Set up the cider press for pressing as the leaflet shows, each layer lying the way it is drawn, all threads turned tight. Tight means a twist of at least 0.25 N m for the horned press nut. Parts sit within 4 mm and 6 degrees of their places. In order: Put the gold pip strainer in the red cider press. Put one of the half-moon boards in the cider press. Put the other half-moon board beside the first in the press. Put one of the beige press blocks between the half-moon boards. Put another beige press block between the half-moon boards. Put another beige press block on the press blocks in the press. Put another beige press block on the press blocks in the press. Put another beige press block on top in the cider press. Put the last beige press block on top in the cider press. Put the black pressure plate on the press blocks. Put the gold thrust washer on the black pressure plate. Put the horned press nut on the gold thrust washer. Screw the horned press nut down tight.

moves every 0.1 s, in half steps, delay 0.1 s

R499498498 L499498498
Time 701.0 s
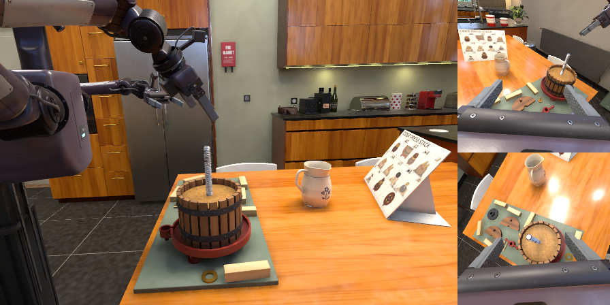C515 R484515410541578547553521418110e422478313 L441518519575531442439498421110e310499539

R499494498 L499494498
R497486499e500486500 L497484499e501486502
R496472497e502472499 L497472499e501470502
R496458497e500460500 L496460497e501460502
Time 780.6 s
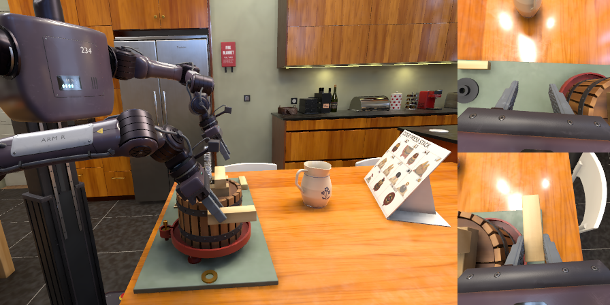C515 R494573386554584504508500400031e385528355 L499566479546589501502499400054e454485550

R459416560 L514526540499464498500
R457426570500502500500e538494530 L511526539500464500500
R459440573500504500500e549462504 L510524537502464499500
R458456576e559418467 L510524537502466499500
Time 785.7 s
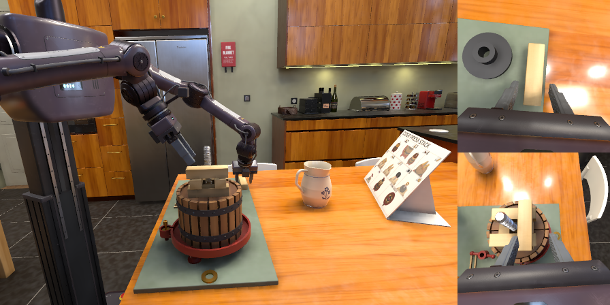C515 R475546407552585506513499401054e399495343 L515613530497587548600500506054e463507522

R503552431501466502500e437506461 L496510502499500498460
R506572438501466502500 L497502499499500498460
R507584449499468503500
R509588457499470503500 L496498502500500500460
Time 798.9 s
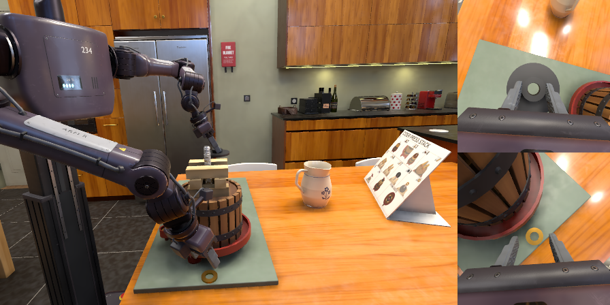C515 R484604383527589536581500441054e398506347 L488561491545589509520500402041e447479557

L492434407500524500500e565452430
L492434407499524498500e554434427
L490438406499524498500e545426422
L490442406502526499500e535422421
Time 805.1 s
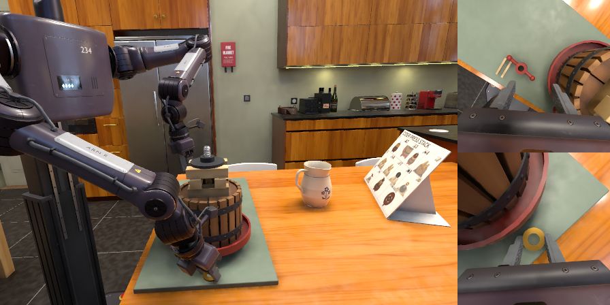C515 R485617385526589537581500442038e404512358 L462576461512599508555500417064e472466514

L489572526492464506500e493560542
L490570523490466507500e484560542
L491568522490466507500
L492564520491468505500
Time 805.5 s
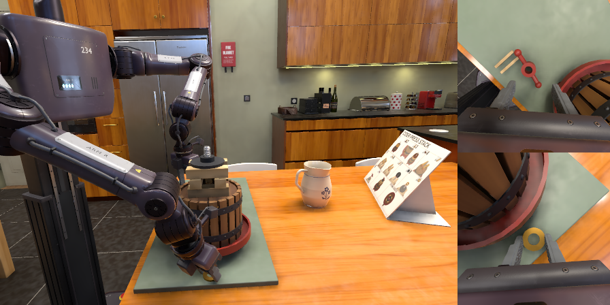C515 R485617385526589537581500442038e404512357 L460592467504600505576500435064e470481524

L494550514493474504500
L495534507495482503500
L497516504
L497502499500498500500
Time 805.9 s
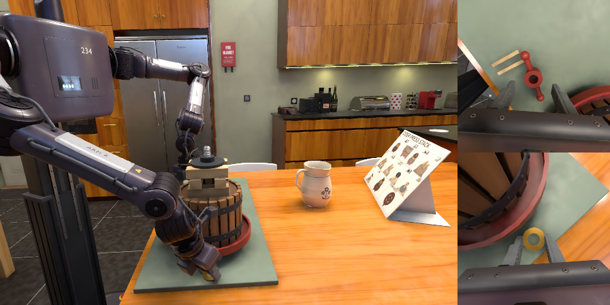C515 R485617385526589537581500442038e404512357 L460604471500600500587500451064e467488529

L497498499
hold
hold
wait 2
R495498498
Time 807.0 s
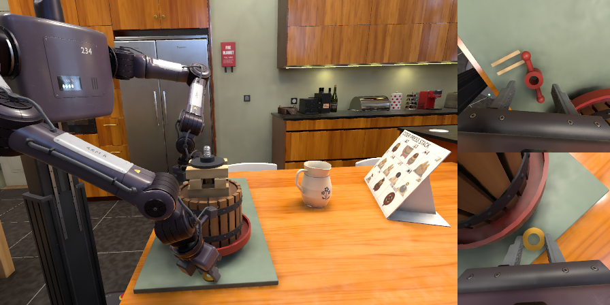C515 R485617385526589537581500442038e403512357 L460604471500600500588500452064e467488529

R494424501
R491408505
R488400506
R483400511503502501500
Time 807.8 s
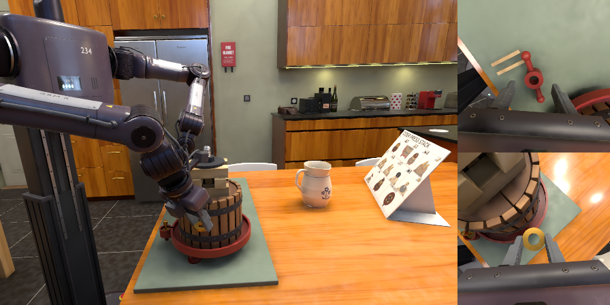C515 R481580388528589537580500440038e394497339 L460604471500600500588500452064e467488529

R497406538501508502500
R502408542501510502500
R505410549500510500500
R507414553500512500500
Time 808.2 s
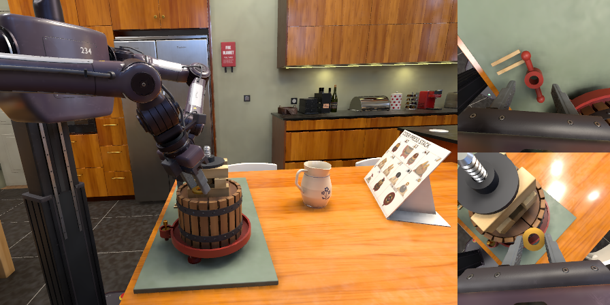C515 R481559396530589535576501435038e395490337 L460604471500600500588500452064e467488529

R508418559500512500500
R507426566500512500500
R505444574500512500500
R504462577500508500500
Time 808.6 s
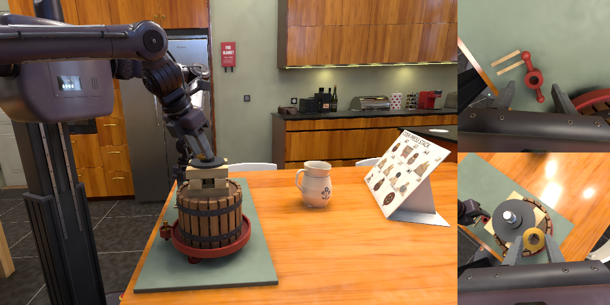C515 R483541409533589532569500428038e402483342 L460604471500600500588500452064e467488529

R501482563500504500500
R498496544500502500500
R497502520
hold
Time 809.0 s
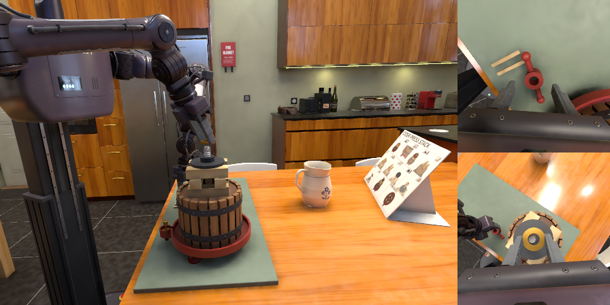C515 R485537423534589530566500425038e409481350 L460604471500600500588500452064e467488529

hold
hold
R494506497
R491514496500502500500
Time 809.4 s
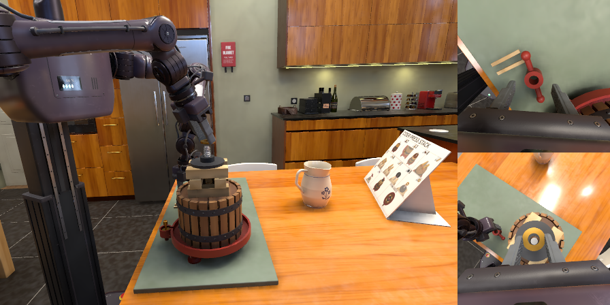C515 R484537423534589530566500425038e410481350 L460604471500600500588500452064e467488529

R493516495
R495516496
R496520497
R497524499
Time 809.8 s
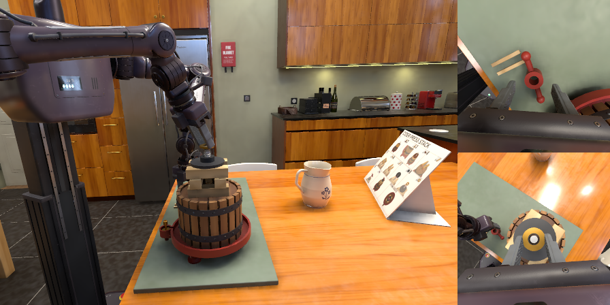C515 R484541423534589530565501424038e409483349 L460604471500600500588500452064e467488529

R496526500
R496524500
R497514499
hold
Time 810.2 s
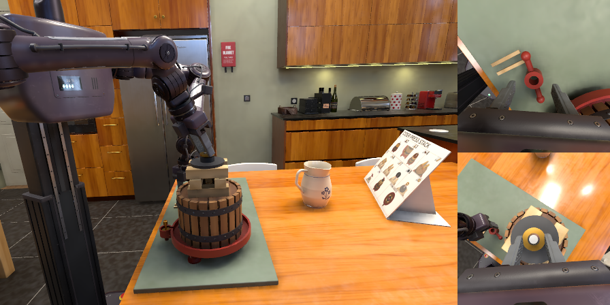C515 R484547423534589530565501424038e408486349 L460604471500600500588500452064e467488529

hold
R496500497500500500516
hold
hold
hold
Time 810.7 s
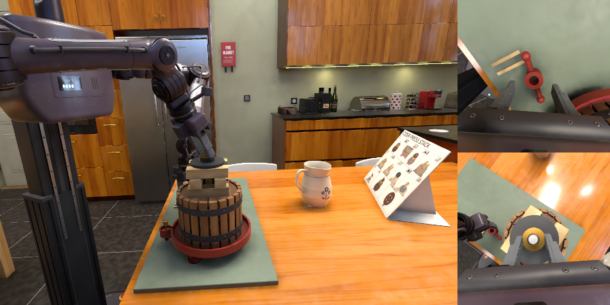C515 R484547423535589530565500424038e408487349 L460604471500600500588500452064e467488529

hold
hold
R493486499 L497508499
R490464494 L497526499
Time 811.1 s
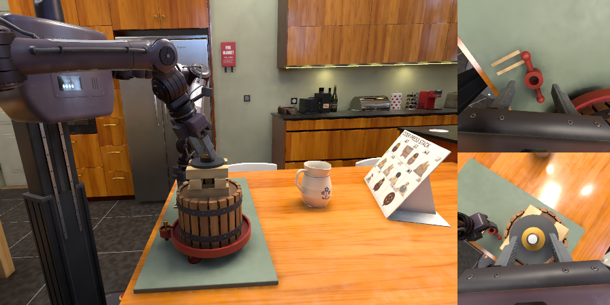C515 R484547422534589530565500424054e408487349 L460604471500600500588500452064e467488529

R482444482500504500500 L498538501
R474430468502514499500 L499540498499500498500
R468434456501524497500e471458466 L498534496
R464454444501530497500e460460458 L497526499
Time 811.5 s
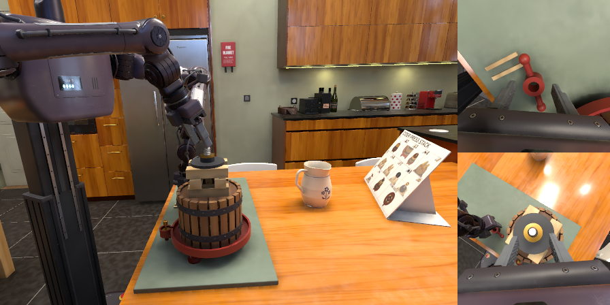C515 R480536419536589529561501421054e405482345 L460612471500600500588500452064e467492526

R462480436503534496500e453480457 L497516499500500500460
R462502432503536496500e447490455 L496506500500500500460
R463514429501534497500e446492461 L500498500500500500460
R463524425500534496500e440502463 L500498500500500500460e497504499
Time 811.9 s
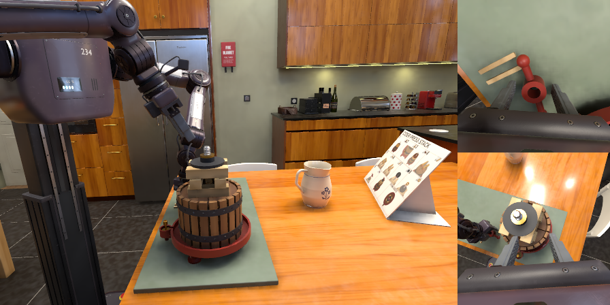C515 R473531405545587520540500408054e394476336 L460616471500600500588500452057e467495525

R461536421500536496500 L497500499500500500460
R461538421502536495500 L497500499499500498490
R461538421502534495500 L497500499499500498490
R460544419500534496500 L497500499500500500490
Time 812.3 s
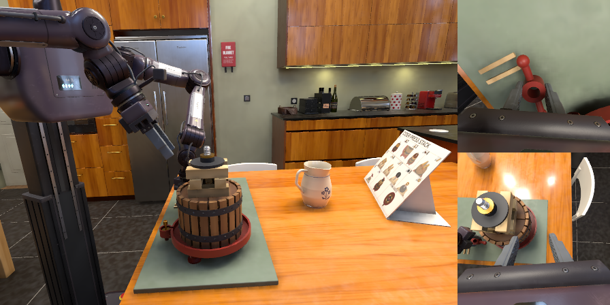C515 R465538388552585507513500401054e380478328 L460616471500600500588500452037e467495526

R463546420498534496500
R461546421498536496500
R461548421500536496500
R461550421500534496500
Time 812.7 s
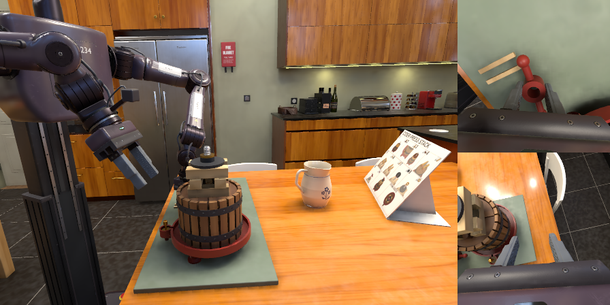C515 R456548371554584492486500401054e365483324 L460616471500600500588500452037e467495525

R461550421497534495500
R461550425497534495500
R468542438498528496500
R476530454499520498500
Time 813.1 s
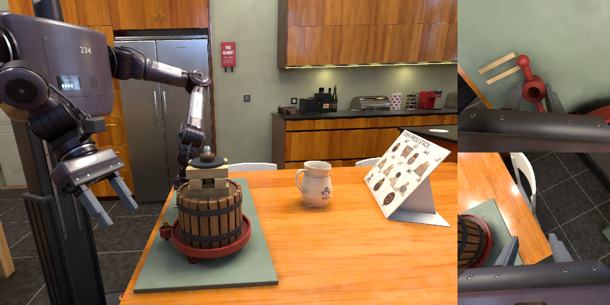C515 R448560353553582477461500408054e352485323 L460616471500600500588500452037e467495525

R486516473499512498500
R494506492
R497500499
hold
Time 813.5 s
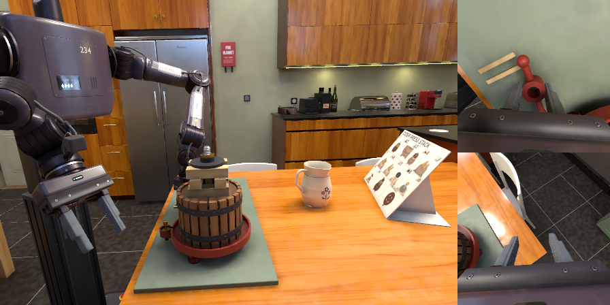C515 R444564346552581472452500412054e348486323 L460616471500600500588500452037e467495525

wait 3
R500496504
hold
R501498502
hold
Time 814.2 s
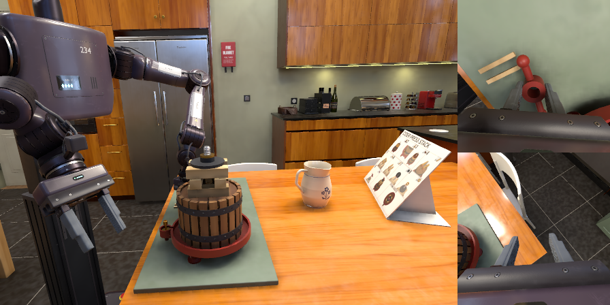C515 R445564347552581472452500412054e348486323 L460616471500600500588500452037e467495525

hold
L498476501
L498446501
L504418498
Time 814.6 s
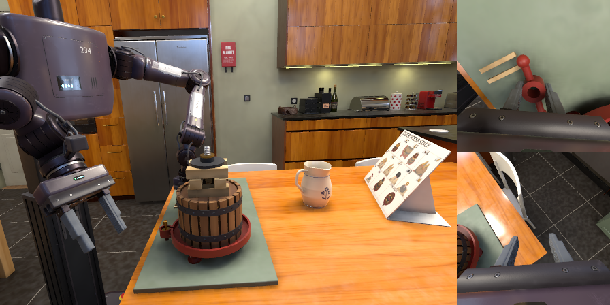C515 R445564347552581472452500412054e348486323 L459614471500600500588500452037e467494526

L508400494
L515394485e503450510
L520396478e507448496
L524398472
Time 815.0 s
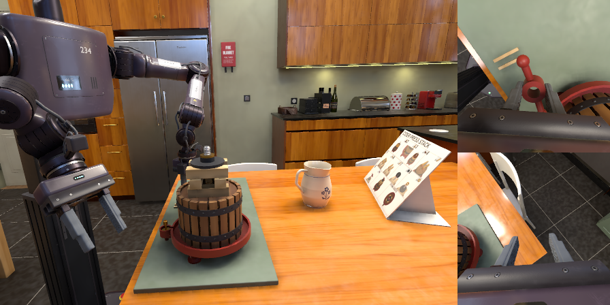C515 R445564347552581472452500412054e348486323 L461594469500600500588500452037e466484532

L526398471
L526400468
R496498502 L525402462500502500500e510452477
L526406455500504500500e513434460
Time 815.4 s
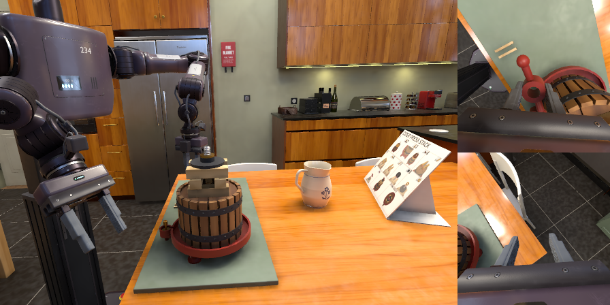C515 R445564347552581472452500412054e348486323 L467572462500600500588500452037e467475531

L528408449500506500500e509416448
L528412441500508500500e504412439
L528418436500508500500e502428434
L528426432500510500500e496434428
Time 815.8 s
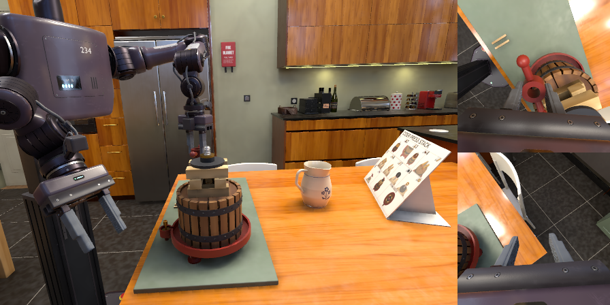C515 R445564347552581472452500412054e348486323 L473552451500600500586500448037e469458520

L529432426499514498500e495446421
L530444419499518498500e498466418
L529460417499518498500e499482415
L523482436500516500500e497494429
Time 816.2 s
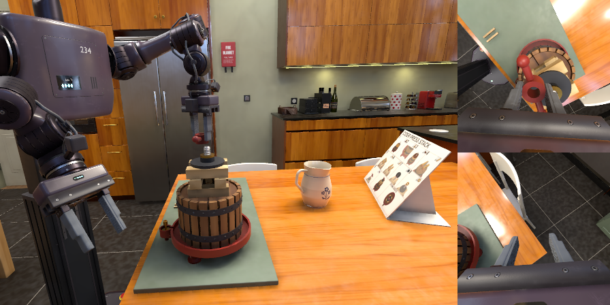C515 R445564347552581472452500412054e348486323 L480538434500600500580500440037e468446504

L514496457500512500500e498502449
L506500481e500502473
L500498500497502499500
L498496505
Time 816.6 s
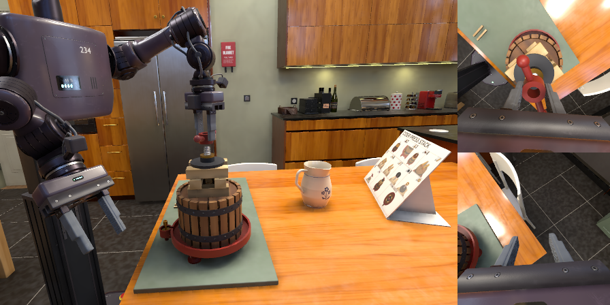C515 R445564346552581472452500412054e348486323 L483536423500600501574500433037e467445493

hold
L499498503
L501508502
L501516502
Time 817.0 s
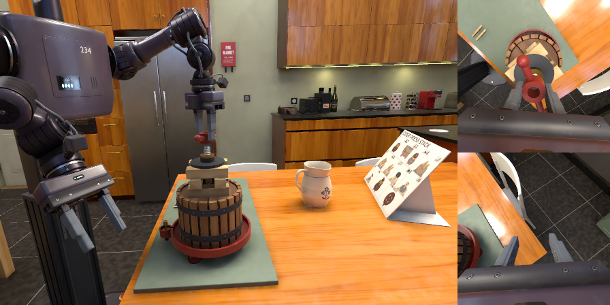C515 R445564347552581472452500412054e348486323 L484536423500600499574500432037e467445494

L499516503
L498510505502508499500
L498504505502544499500
L499500503500582500500
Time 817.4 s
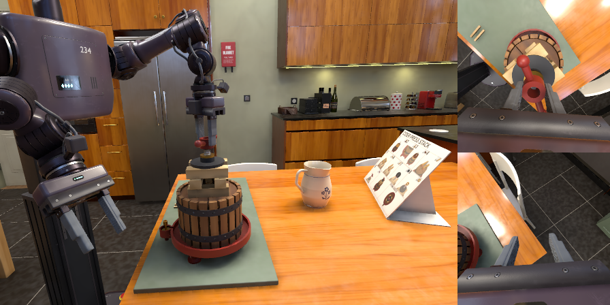C515 R445564346552581472452500412054e348486323 L484540423500600500572500430037e468447493

L499500503500598500500e488478486
L499500503500602500500
L500500504500602500500
L500500504500602500500e486478487
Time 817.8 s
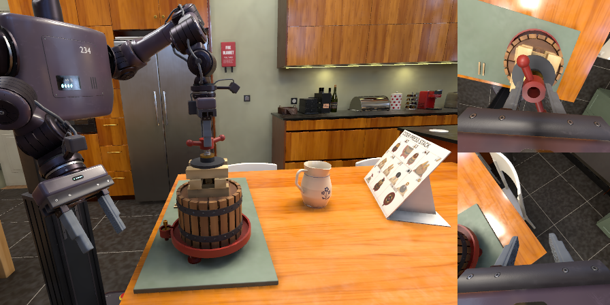C515 R444564347552581472452500412054e348486323 L484540423500600500511500401037e466443491

L500500504500602500500e492486488
L500500504500602500500
L500500504500602500500e499500494
L500500504500602500500
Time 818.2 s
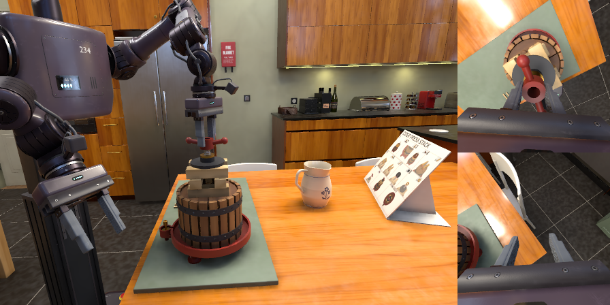C515 R445564346552581472452500412054e348486323 L484540423500600500437500422037e463439489

L500500504500600500500e503506496
L500500504500594500500
L500500504500558500500
L500500504500520500500
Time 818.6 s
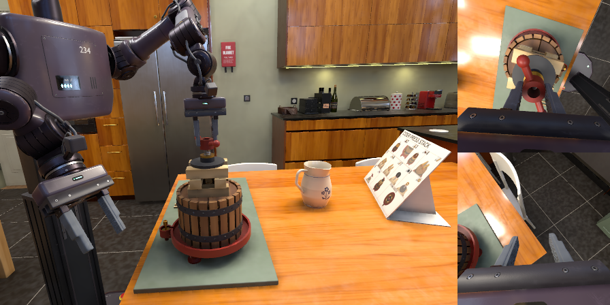C515 R445564346552581472452500412054e348486323 L484540423500600500401500487037e463439489

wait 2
L500502504500500500540
L500502504500500500540
L500502504500500500540
L500502504500500500540
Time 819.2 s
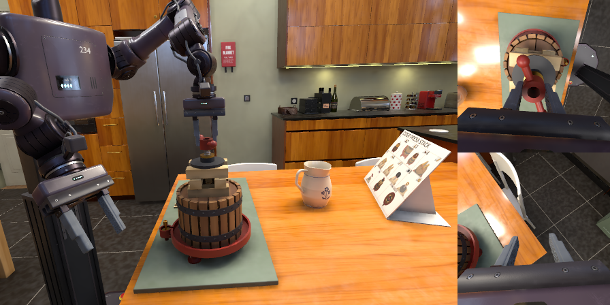C515 R445564346552581472452500412054e348486323 L484540423500600500400500496037e463438489

L500502504500498500540
L499500503500498500540
L496498502500500500540
L496496502500500500536
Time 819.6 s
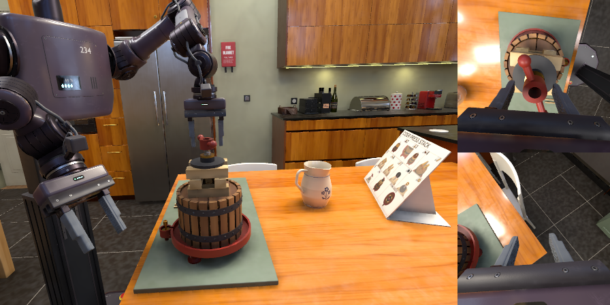C515 R445564347552581472452500412054e348486323 L484541423500600500400500495074e463438489

hold
hold
hold
hold
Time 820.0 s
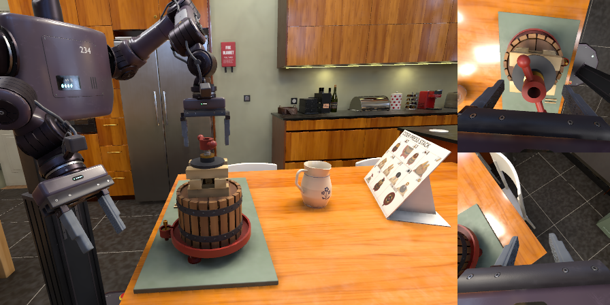C515 R445564346552581472452500412054e348486323 L484540423500600500400500495110e463438489

L501500506
L516498526e513518520
L533496546e518524540
L549498556498496501500e518528543
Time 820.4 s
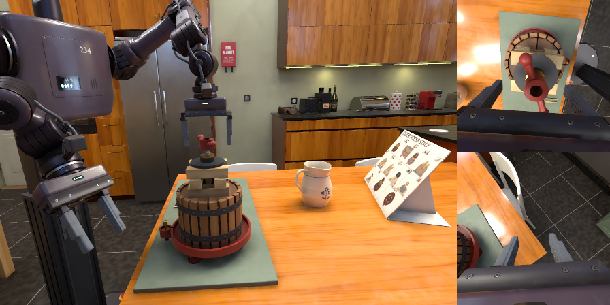C515 R445564346552581472452500412054e348486323 L486540425500600501400500496110e464439491

L562500554500490500500e513524529
L568502535500482500500
L567502512500476500500
L558500486502474499500
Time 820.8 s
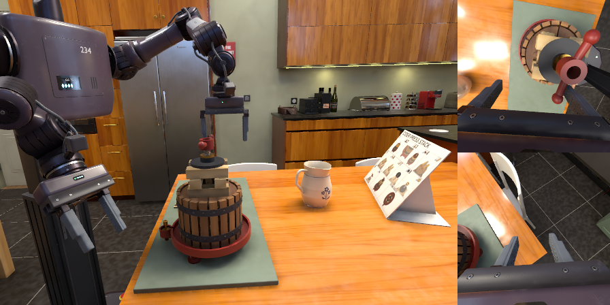C515 R445564347552581472452500412054e348486323 L499540434499600500401499488110e467444498

L541500463501474497500
L514500448499472498500
L485500445499472498500
L456500455500472500500
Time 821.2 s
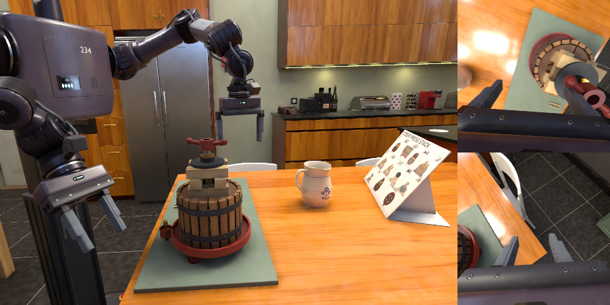C515 R445564346552581472452500412054e348486323 L508541427500600500405499467110e468448488

L434500473500472500500
L425498498499472498500e499490521
L422500527500472500500e502488542
L432500556500472500500e505496563
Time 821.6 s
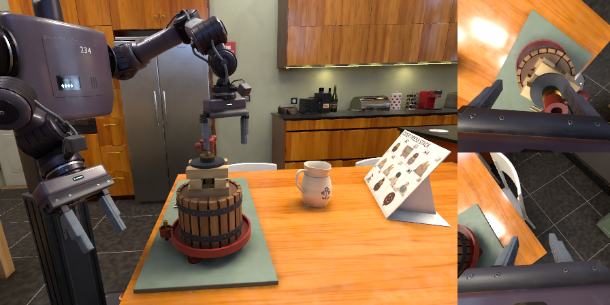C515 R445564346552581472452500412054e348486323 L496541421500600500415500448109e468448487

L449500576500472500500e504500577
L476500584498472501500
L505502583499474503500
L532502567501474502500
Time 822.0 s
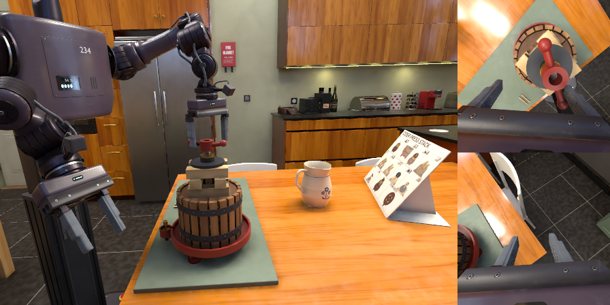C515 R444564346552581472452500412054e348486323 L485541435501600500428500430110e468447505

L549502547503472501500
L556500516500472500500
L553500488500472500500
L539500462500472500500
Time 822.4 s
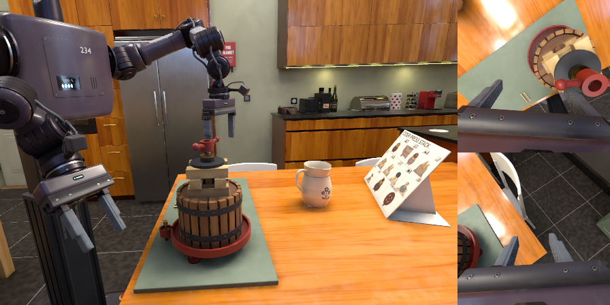C515 R445564347552581472452500412054e348486323 L495542445500600500444500417110e468450511

L516502444500474500500
L486500438499474498500
L458500441501472497500
L434498455500472500500e497490468
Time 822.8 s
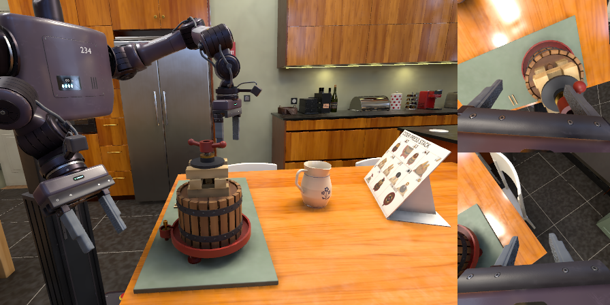C515 R445564347552581472452500412054e348486323 L499542434500600500463500407109e470452500

L419500479500472500500e493480490
L415500510499472498500e496490518
L417500536498472501500e500500543
L438500559498472501500
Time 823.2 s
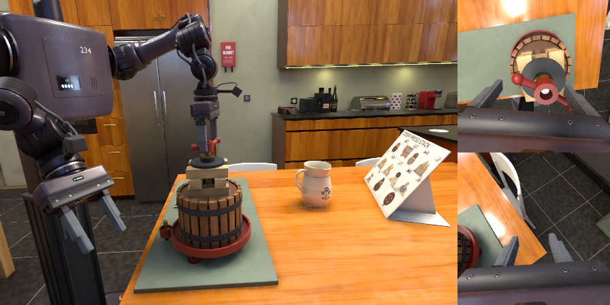C515 R445564346552581472452500412054e348486323 L483542428501600501484501401110e469449498

L463502571500472500500e496502561
L492502572501474502500e492500558
L518502565501474502500e492504554
L540500542501472502500e496506531
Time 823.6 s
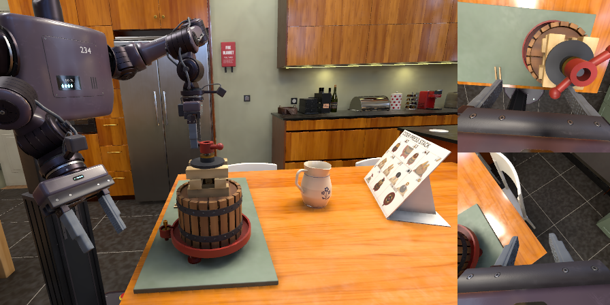C515 R445564347552581472452500412054e348486323 L475543442501600500505500400110e468449512

L554500517501472502500
L555500485500472500500
L544502459500472500500
L521500437500472500500
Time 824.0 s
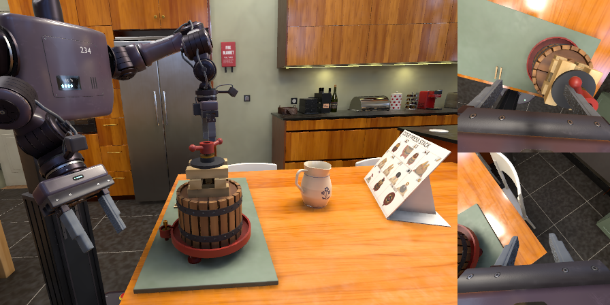C515 R445564347552581472452500412054e348486323 L485543446500600500527500404110e468451514

L499500428501472497500
L469500428499472498500e502492429
L443500437500472500500e496484439
L423500461500472500500e497492463
